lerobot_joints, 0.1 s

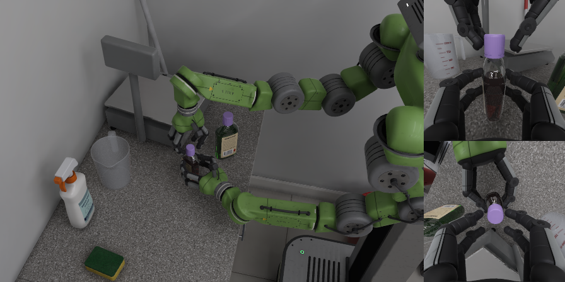R joints -25 53 37 23 119 149 104, 624 56 146, 0 0 -100, 77 64 0, 37, tips 18 -26 146, 18 27 146, -18 26 147, -18 -26 146. L joints 5 -40 80 50 93 -50 20, 612 71 75, 78 -61 -12, -62 -79 0, 31, tips 19 22 145, 18 -25 146, -18 -24 146, -18 23 145. Torso joints 701. Camera 368 967 1178, 13 -67 -73, -98 -22 2
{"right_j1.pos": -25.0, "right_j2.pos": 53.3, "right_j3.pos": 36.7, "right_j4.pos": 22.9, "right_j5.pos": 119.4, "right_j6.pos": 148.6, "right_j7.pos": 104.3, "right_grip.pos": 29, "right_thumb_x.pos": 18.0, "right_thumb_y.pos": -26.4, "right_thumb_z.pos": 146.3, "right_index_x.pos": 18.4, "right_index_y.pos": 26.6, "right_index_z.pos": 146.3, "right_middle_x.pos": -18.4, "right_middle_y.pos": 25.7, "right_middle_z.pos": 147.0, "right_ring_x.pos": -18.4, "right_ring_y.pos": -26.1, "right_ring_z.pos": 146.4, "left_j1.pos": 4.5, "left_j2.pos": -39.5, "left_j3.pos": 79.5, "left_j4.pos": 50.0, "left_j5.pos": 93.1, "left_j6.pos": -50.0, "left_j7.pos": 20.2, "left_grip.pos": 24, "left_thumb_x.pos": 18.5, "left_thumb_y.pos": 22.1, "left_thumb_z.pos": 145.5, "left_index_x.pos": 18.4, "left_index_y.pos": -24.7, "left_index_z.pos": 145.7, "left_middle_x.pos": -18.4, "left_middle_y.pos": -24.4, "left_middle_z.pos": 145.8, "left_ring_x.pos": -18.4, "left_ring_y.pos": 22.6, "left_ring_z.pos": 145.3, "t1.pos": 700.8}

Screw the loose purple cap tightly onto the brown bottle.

{"right_j1.pos": -25.4, "right_j2.pos": 56.2, "right_j3.pos": 35.9, "right_j4.pos": 18.4, "right_j5.pos": 123.6, "right_j6.pos": 143.0, "right_j7.pos": 84.4, "right_grip.pos": 29, "right_thumb_x.pos": 18.1, "right_thumb_y.pos": -26.9, "right_thumb_z.pos": 146.3, "right_index_x.pos": 18.4, "right_index_y.pos": 26.3, "right_index_z.pos": 146.3, "right_middle_x.pos": -18.4, "right_middle_y.pos": 25.6, "right_middle_z.pos": 146.6, "right_ring_x.pos": -18.4, "right_ring_y.pos": -26.3, "right_ring_z.pos": 146.4, "left_j1.pos": 4.5, "left_j2.pos": -39.4, "left_j3.pos": 79.4, "left_j4.pos": 49.9, "left_j5.pos": 93.2, "left_j6.pos": -50.0, "left_j7.pos": 20.2, "left_grip.pos": 13, "left_thumb_x.pos": 18.4, "left_thumb_y.pos": -12.0, "left_thumb_z.pos": 127.1, "left_index_x.pos": 18.4, "left_index_y.pos": 23.3, "left_index_z.pos": 116.6, "left_middle_x.pos": -18.4, "left_middle_y.pos": 24.4, "left_middle_z.pos": 115.8, "left_ring_x.pos": -18.4, "left_ring_y.pos": -22.5, "left_ring_z.pos": 118.7, "t1.pos": 700.7}
